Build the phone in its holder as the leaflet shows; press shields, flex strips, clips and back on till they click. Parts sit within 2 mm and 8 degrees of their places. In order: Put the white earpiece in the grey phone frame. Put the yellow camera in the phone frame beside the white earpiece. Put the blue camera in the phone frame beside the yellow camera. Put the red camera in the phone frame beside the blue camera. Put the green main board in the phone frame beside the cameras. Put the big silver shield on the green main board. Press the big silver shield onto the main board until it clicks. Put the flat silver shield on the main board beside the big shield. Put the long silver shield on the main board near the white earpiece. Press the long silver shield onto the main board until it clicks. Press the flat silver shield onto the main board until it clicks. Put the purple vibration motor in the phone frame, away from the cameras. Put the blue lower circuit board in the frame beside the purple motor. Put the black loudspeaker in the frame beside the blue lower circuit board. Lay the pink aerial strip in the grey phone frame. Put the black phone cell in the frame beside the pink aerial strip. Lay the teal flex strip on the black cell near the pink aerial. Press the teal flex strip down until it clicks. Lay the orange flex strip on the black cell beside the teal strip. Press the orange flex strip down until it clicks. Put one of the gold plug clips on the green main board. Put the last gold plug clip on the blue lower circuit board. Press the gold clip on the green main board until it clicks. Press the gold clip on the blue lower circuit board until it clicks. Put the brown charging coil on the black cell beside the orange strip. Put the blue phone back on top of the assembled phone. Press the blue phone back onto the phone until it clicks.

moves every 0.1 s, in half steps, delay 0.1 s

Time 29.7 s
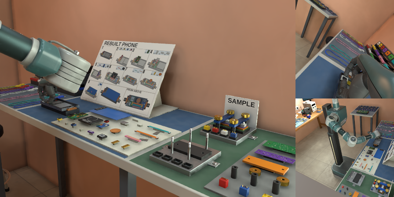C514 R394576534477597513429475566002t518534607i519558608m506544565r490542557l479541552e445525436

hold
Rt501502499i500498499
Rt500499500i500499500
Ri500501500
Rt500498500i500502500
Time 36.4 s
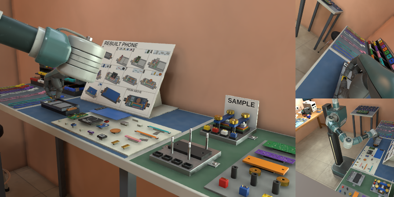C514 R406567520487599508427485567002t517534607i519557608m507545565r490541558l478541552e458517423

R457514581509500511500
R467524561508502509500
R478530539505502506500
R488520519503500503500
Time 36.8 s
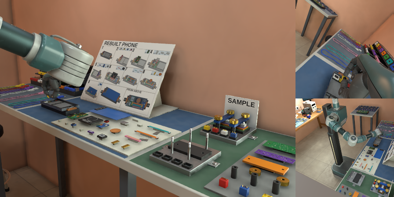C514 R398571536479597513429476566002t517534607i519557608m507545565r490541558l478541552e447522437

R494506507
hold
R499500498
hold
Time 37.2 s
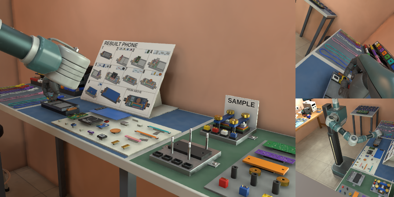C514 R397573538478597514429475566002t517534607i519557608m507545565r490541558l478541552e444524439

hold
R498502499
R498506499501502498500
R498510499
R498512499
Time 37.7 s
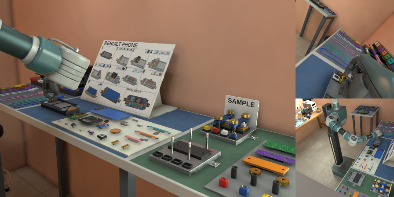C514 R398573538479597514429475566002t517534607i519557608m507545565r490541558l478541552e445524439

R498508499
R498504499
hold
hold
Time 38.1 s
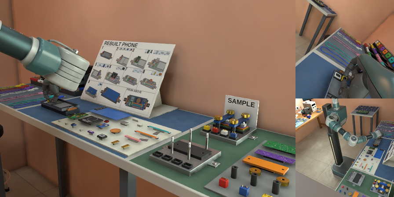C514 R398575538479597514429475566002t517534607i519557608m507545565r490541558l478541552e444525438

Rt500503498i500497498r500501500
Rt500501499i500499499
Rt500499500i500501500r500499500
Rt500498500r500499500
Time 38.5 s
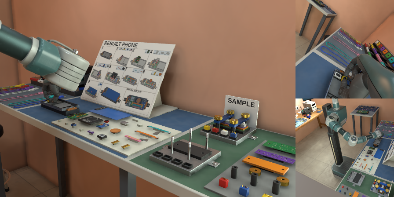C514 R398575538479597514429475566002t517534606i518558608m507545565r490542558l478541552e444525438

Rt500497500i500502500
Rt500499500i499504500m500499503r500500502l500499502
Rm500499506r500499504l500499504
R498496499m500500506l500499503
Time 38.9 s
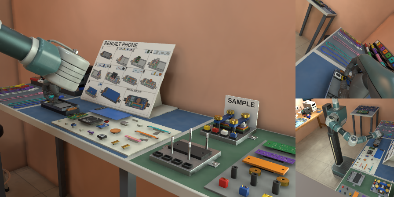C514 R398575538479597514429475566006t517531606i518560608m507544565r490541558l478541553e444525438

R498490499m500500506
R498482499m500500502r500500502l500500502
R502476499m500500502r500500502
R511476499m500500502r500500502
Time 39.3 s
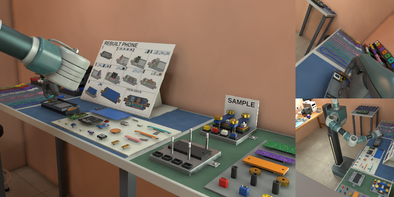C514 R398574538479597514429475566006t517532606i518562608m507544573r490540562l478540556e445524438

R515480498r500500502l501500502
R509488498r500500502
R502494499r500500502
Rl500499501
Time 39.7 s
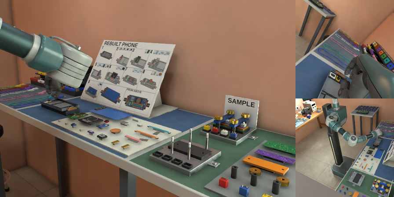C514 R401570537479597514429475566006t517532606i518562608m507543574r490540565l479540558e446522438

hold
R499500496t500499500
R511494476499500498500e518490482
R527490452497500495500e537484461
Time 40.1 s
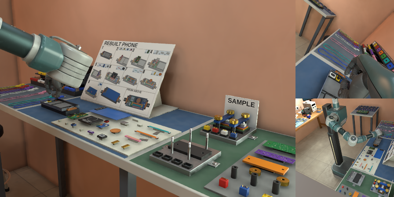C514 R401569537479597514429475566006t517532606i518562608m507543574r490540566l479539559e447522437

R544492421496500493500e549486435
R555498401492498491500e552486417
R561500395493498489500e548482410
R561502395493500489500e543480406
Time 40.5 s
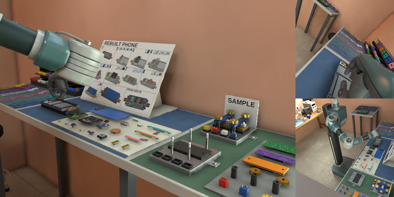C514 R412568519485598510428482567007t517531606i518562608m507543574r490540566l479539559e456519424

R561504395492500491500e535482404
R561506395492498491500e528480406
R561508395493498489500
R560508397491500489500
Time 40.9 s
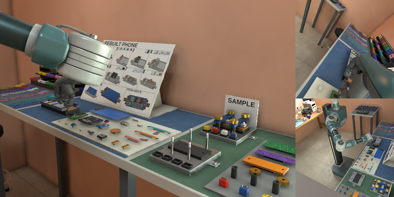C514 R425569496492599506427490567007t517531606i518562608m507543574r490540566l479539559e464514403

R555510406492500491500
R548510416494500492500
R536514436493500494500
R523514457495500494500
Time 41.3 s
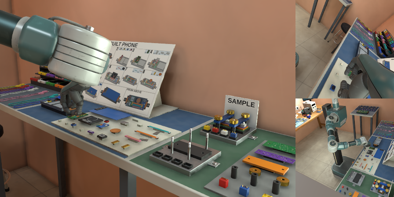C514 R437571476498600501426498568007t517531606i518562608m507543574r490540566l479539559e466510384

R510510480
hold
hold
hold
hold
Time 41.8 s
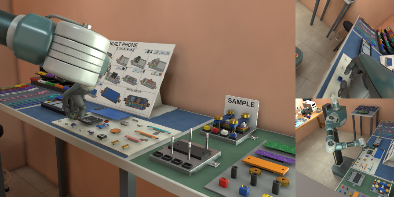C514 R439573472500600500426500568007t517531606i518562608m507543574r490540566l479539559e466509379

R494510498
R490518497498502499500e501498502
R492520498e499502502
R496516501e498508501
